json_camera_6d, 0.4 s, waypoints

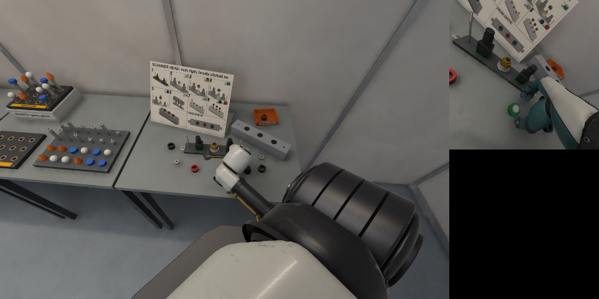R 39 60 794, 1 60 80, 10 -80 59, 43, tips 15 17 124, 24 76 125, 6 76 125, -10 40 66, -21 39 60. Base. Head -41 53. Camera 1539, 0 -60 -80
{"arm": {"position": [0.039, 0.060, 0.794], "rotation": [-0.995, -0.073, 0.064, 0.097, -0.799, 0.594], "gripper": 0.043, "thumb": [0.015, 0.017, 0.124], "index": [0.024, 0.076, 0.125], "middle": [0.006, 0.076, 0.125], "ring": [-0.010, 0.040, 0.066], "little": [-0.021, 0.039, 0.060]}, "base": [0.000, 0.000, 0.000], "head": [-0.719, 0.921]}

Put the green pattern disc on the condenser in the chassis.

{"arm": {"position": [0.038, 0.081, 0.823], "rotation": [-0.995, -0.074, 0.063, 0.097, -0.798, 0.594], "gripper": 0.043, "thumb": [0.015, 0.017, 0.124], "index": [0.024, 0.076, 0.125], "middle": [0.006, 0.076, 0.125], "ring": [-0.010, 0.040, 0.066], "little": [-0.021, 0.039, 0.060]}, "base": [0.000, 0.000, 0.000], "head": [-0.719, 0.920]}
